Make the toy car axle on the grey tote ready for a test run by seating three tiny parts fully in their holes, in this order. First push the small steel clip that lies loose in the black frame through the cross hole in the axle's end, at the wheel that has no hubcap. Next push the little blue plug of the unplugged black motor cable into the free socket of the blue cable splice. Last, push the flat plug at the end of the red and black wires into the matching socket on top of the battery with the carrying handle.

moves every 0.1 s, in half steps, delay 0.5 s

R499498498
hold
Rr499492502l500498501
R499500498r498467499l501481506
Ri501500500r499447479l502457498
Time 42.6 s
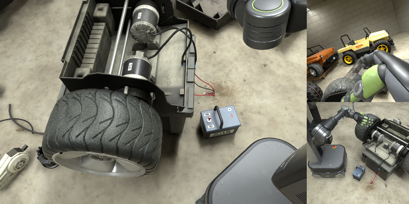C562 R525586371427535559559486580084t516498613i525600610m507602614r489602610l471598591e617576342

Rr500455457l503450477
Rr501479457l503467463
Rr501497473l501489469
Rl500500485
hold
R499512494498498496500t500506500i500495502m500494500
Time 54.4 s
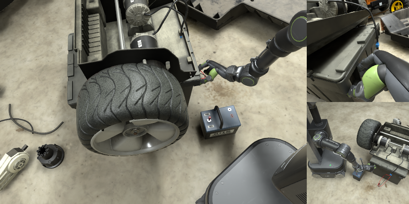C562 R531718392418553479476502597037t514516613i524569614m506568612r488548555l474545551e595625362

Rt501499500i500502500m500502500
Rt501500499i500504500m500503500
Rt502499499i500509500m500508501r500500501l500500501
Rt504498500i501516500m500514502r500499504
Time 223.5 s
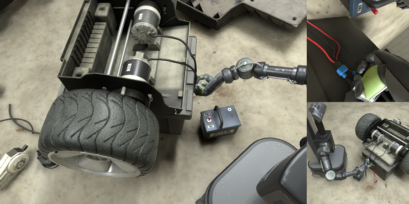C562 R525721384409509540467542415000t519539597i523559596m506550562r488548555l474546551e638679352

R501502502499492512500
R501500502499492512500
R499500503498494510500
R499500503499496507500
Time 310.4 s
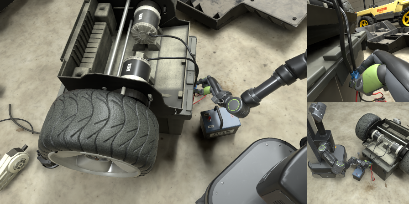C562 R528724382421557521518489598008t517533613i519564612m507551561r488548555l474545551e619656363

hold
R498498501
hold
R498498501
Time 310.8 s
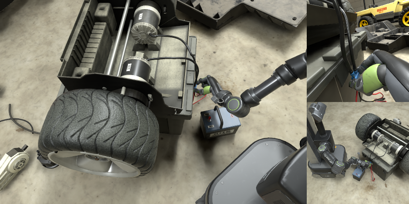C562 R528724383421557521518489598008t517533613i519564612m507551561r488548555l474545551e619656363

R498498501
hold
hold
hold
hold
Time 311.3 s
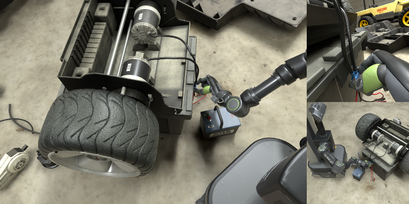C562 R528724383421557521518489598008t517533613i519564612m507551561r488548555l474545551e618656363

R504504500
R509506500
R518506500e517508498
R524500499e529506495
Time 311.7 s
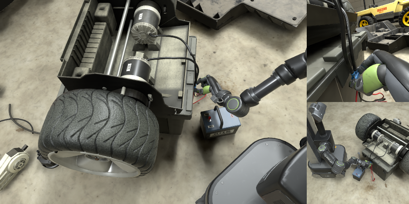C562 R528724383420557521518489598008t517533613i519564612m507551561r488548555l474545551e618656363

R522492500
R514482502
R507476505
R503472505501500502500
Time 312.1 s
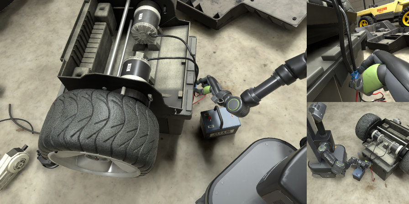C562 R529725383420557521518488598008t517533613i519564612m507551561r488548555l474545551e620657363

R501474506
R500478504
hold
R498494501
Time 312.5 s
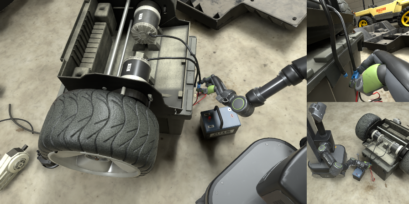C562 R533724383421557521518489598008t517533613i519564612m507551561r488548555l474545551e624657362

hold
hold
hold
hold
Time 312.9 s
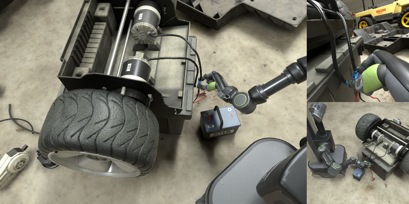C562 R533719385420556521518488598008t517533613i519564612m507551561r488548555l474545551e627655361

hold
R499498498
R496498497
R494498496
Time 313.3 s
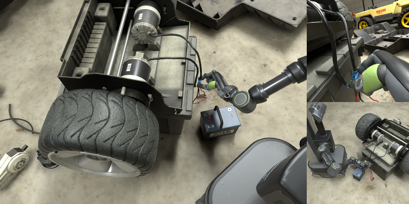C562 R533718385420556521518488598008t517533613i519564612m507551561r488548555l474545551e627655361

R495498498
hold
R497496499
hold
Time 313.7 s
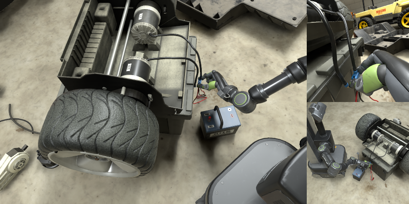C562 R533718384420556521518488598008t517533613i519564612m507551561r488548555l474545551e627655361

hold
hold
hold
R498502501
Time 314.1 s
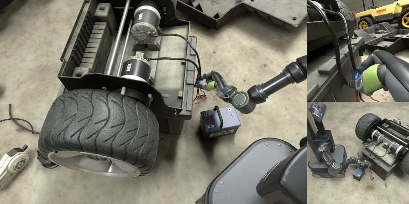C562 R532718384420556521518488598008t516533613i519564612m507551561r488548555l474545551e626654361

R498504501
R500506500
R499506498
R499508498
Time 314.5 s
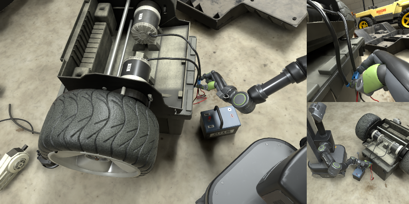C562 R532718384420556521518488598008t515533613i519564612m507551561r488548555l474545551e626654361

R499508498
R500504500
hold
hold
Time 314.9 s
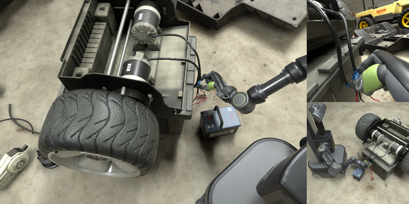C562 R532719384420556521518488598008t516533613i519564612m507551561r488548555l474545551e626655361

hold
R502498499
R506496499
R506490499
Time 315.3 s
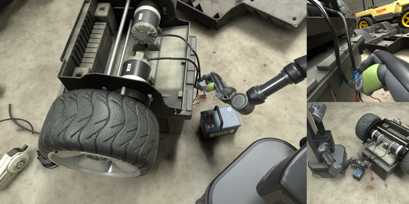C562 R532721384420556521518488598008t517533613i519564612m507551561r488548555l474545551e625655362

R504486498
R499482498
R496484500
R494490501
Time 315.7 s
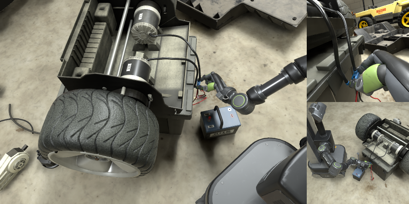C562 R532720384420556521518488598008t517533613i519564612m507551561r488548555l474545551e626655361

R493494499
R494496501
hold
hold
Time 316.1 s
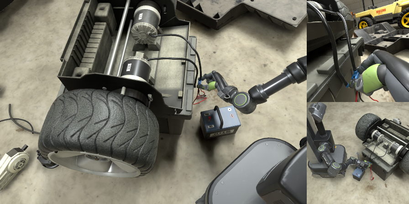C562 R532718384420556521518488598008t517533613i519564612m507551561r488548555l474545551e627654361

R497498499
hold
R497500499
R497502499
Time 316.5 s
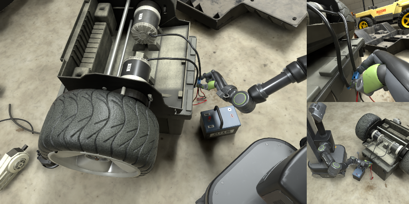C562 R532717384420556521518488598008t515533613i519564612m507551561r488548555l474545551e627654361

R497504499
R498506501
R498506501
R497506499
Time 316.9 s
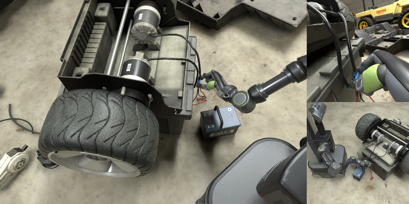C562 R532717384420556521518488598008t515533613i519564612m507551561r488548555l474545551e627654361

R497504499
hold
hold
hold
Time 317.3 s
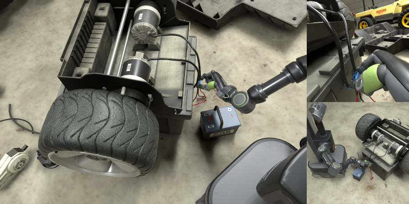C562 R532718384420556521517488598008t516533613i519564612m507551561r488548555l474545551e626654361

hold
R507502496t506524490
R513504495
hold
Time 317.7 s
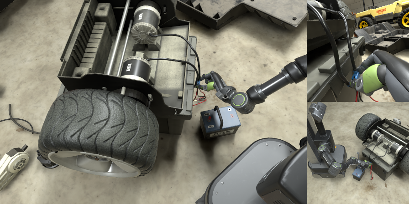C562 R531719384420556521518488598008t516533613i519564612m507551561r488548555l474545551e625655362

R504500498
hold
hold
hold
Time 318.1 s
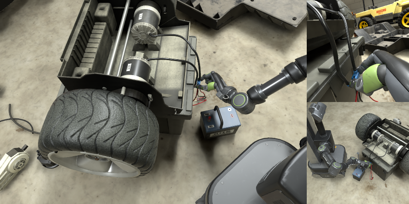C562 R532719384420556521518488598008t517533613i519564612m507551561r488548555l474545551e626655361

hold
R501504497
R501512497
R500520496
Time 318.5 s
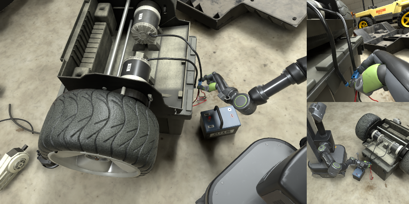C562 R533720384420556521518488598008t518533613i519564612m507551561r488548555l474545551e627655361

R497526495
R492526493
R490524494
R488518495
R490514494t503524490
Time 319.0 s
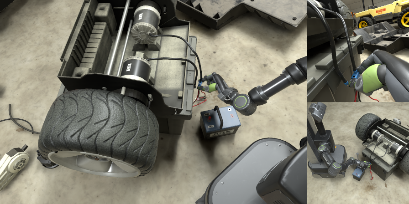C562 R533721383420556521518488598008t518533613i519564612m507551561r488548555l474545551e625656362

R494508496
hold
R500500500
hold
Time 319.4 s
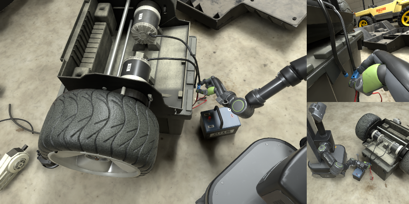C562 R532727382420556521518488598008t518533613i519564612m507551561r488548555l474545551e621658363

hold
hold
hold
hold
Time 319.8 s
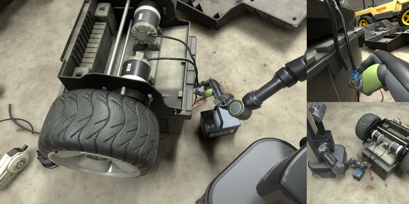C562 R531728382420556521518488598008t518533613i519564612m507551561r488548555l474545551e619658363

hold
Rt502523490
hold
hold
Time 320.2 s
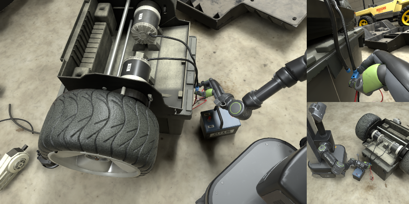C562 R531728382420556521518488598008t518533613i519564612m507551561r488548555l474545551e619658363

hold
hold
R496500502504500498500
R493498504506500499500
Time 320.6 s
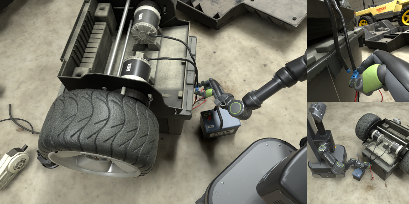C562 R531728382420556521518488598008t517533613i519564612m507551561r488548555l474545551e619658363

R491498505508500498500
R491498505506500499500
R491498505506500499500
R492498506506500499500
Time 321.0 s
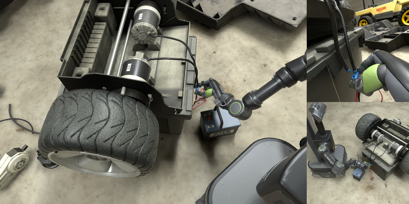C562 R531728382420556521518488598008t517533613i519564612m507551561r488548555l474545551e619658363

R495498503504500500500
hold
hold
hold
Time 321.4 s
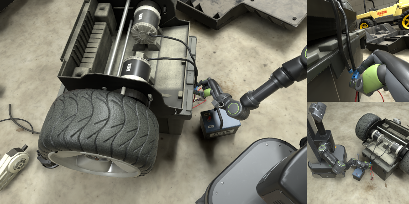C562 R529728383421556524518483597008t517533613i519564612m507551561r488548555l474545551e616659363

R498496501
R496494502
hold
hold
hold
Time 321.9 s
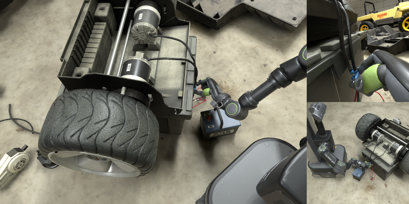C562 R528728384421556525518482597008t517533613i519564612m507551561r488548555l474545551e615659363

hold
R502496499
hold
hold
hold
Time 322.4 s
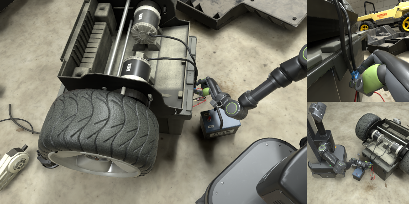C562 R528727384421556525518482597008t516533613i519564612m507551561r488548555l474545551e615659363

R499498498
R500496496
hold
hold
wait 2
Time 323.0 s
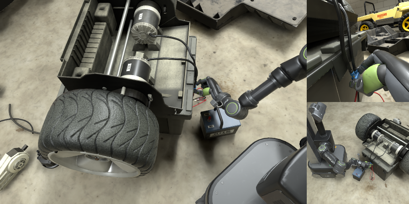C562 R528727384421556525518482597008t516533613i519564612m507551561r488548555l474545551e616659363

R501496497
hold
R501496497
R501498497
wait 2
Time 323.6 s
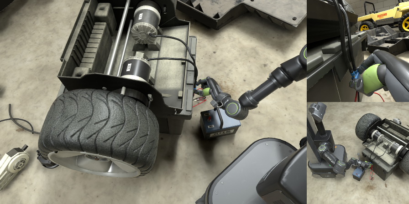C562 R528727383421556525518482597008t516533613i519564612m507551561r488548555l474545551e616658363

hold
R501498497
R501496497
hold
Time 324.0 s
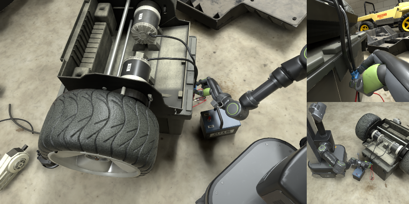C562 R528726383421556525518482597008t516533613i519564612m507551561r488548555l474545551e616658363

hold
hold
R500502500
R499504503
R497502504
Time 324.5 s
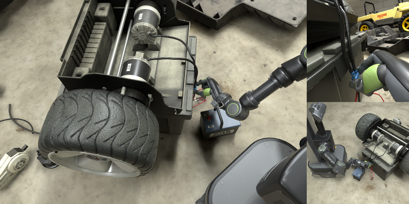C562 R528726382421556525518482597008t516533613i519564612m507551561r488548555l474545551e616658363

R496500502
hold
hold
hold
R499496498
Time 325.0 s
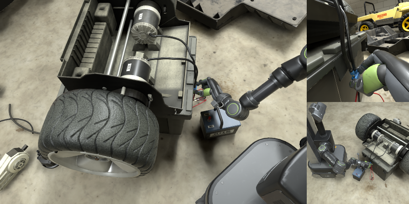C562 R528726383421556525518482597008t516533613i519564612m507551561r488548555l474545551e616658363

R500494496
hold
hold
hold
R500500500
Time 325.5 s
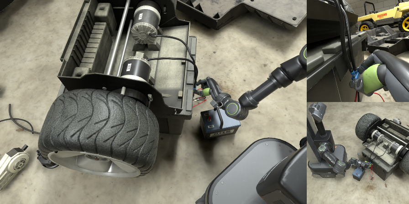C562 R528726383421556525517482597008t516533613i519564612m507551561r488548555l474545551e616658363

R500502500
R502502499
hold
R502498499
R500496500
R500496500
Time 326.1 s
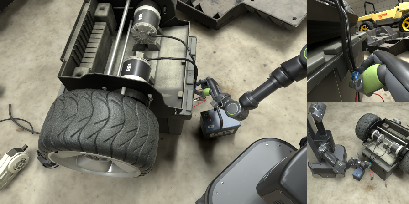C562 R528726383421556525518482597008t516533613i519564612m507551561r488548555l474545551e616658363

R500496500
hold
hold
hold
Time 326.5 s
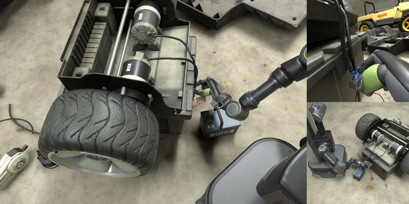C562 R528726383421556525518482597008t516533613i519564612m507551561r488548555l474545551e616658363

hold
hold
R498498501
hold
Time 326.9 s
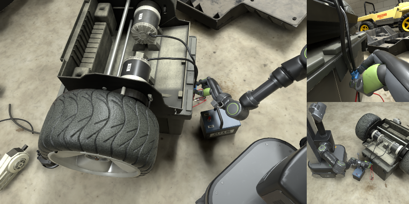C562 R528726383421556525518482597008t516533613i519564612m507551561r488548555l474545551e616658363

R497498499
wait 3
Rt505523491
R500498500
R498496501
hold
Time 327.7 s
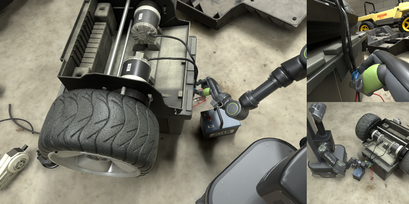C562 R528726383421556525518482597008t516533613i519564612m507551561r488548555l474545551e616658363

R499496498
hold
hold
hold
hold
